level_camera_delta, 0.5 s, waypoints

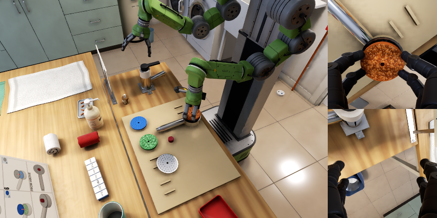R -161 658 1017, -32 95 -7, -94 -32 -7, 126, tips 18 -74 147, 18 74 147, -18 74 147, -18 -74 147. L 122 758 646, 0 100 0, 34 0 94, 60, tips 19 38 146, 18 -38 146, -18 -38 146, -18 38 146. Camera 825, -1 75 66, 100 2 0

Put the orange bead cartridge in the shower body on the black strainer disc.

R500500499i500500500m500500500 L500510500500500500485t500482497i500525495m500525495r500475495
